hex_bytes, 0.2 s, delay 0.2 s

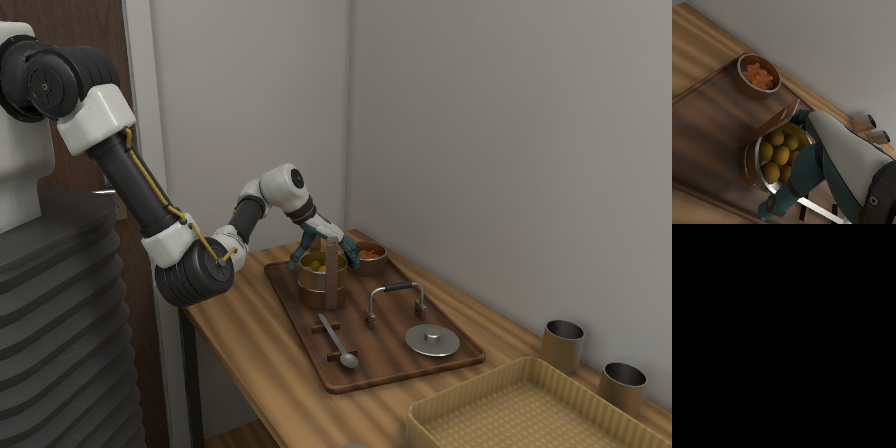R -19 544 1109, -7 100 -4, 94 8 34, 96, tips 15 -25 116, 21 118 117, 4 119 118, -13 119 114, -28 114 95. Base. Camera 1434, 1 37 93, 100 -2 0

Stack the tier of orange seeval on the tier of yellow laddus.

8629606CB7E48056E8000800800800800800800800800800800800800800800800800800800
